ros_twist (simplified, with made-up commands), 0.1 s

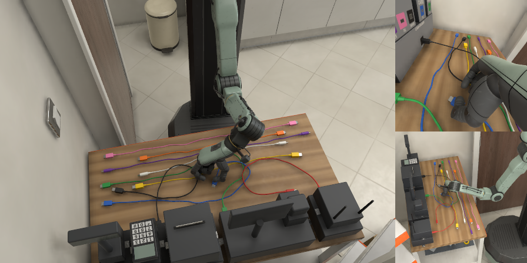R 649 -107 8, 40 -9 -91, -22 -98 0, 11, tips 23 34 129, 23 78 130, 8 52 89, -13 48 79. Base. Camera 1149 -178 1108, -55 4 -84, 9 100 -2

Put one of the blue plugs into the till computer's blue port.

twist: {linear: {x: 0.005, y: 0.037, z: 0.005}, angular: {x: 0.00, y: 0.00, z: 0.00}}
gripper: {position: 0.012}
thumb: {thumb_x: 0.000, thumb_y: 0.000, thumb_z: 0.000}
index: {index_x: 0.000, index_y: 0.000, index_z: 0.000}
middle: {middle_x: 0.000, middle_y: 0.000, middle_z: 0.000}
ring: {ring_x: 0.000, ring_y: 0.000, ring_z: 0.000}
cmd_vel: {linear: {x: 0.000, y: 0.000}, angular: {z: 0.00}}
